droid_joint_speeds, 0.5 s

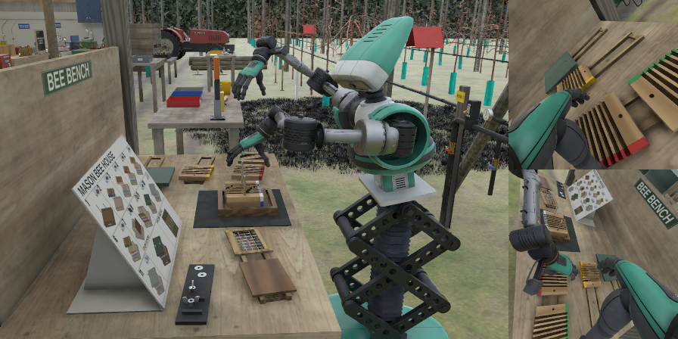R joints 142 69 -96 100 120 -82 -13, 476 -249 280, 0 0 -100, 64 77 0, 96, tips 15 -24 116, 21 118 117, 3 118 118, -13 119 114, -28 115 95. L joints 105 8 -92 98 55 -83 85, 496 -130 42, 2 -1 -100, -99 15 -2, 96, tips 15 24 116, 21 -117 117, 4 -119 118, -12 -119 114, -28 -116 93. Torso joints 180. Base. Camera 552 1513 547, -4 -95 -30, -100 4 0

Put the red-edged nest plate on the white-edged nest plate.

[0.00, 0.00, 0.00, 0.00, 0.00, 0.00, 0.00, 0.00, 0.000, 0.000, 0.000, 0.000, 0.000, 0.000, 0.000, 0.000, 0.000, 0.000, 0.000, 0.000, 0.000, 0.000, 0.000, -0.07, -0.01, -0.06, -0.01, -0.08, 0.04, 0.04, 0.00, 0.000, 0.000, 0.000, 0.000, 0.000, 0.000, 0.000, 0.000, 0.000, 0.000, 0.000, 0.000, 0.000, 0.000, 0.000, 0.000, 0.000, 0.000, 0.000]
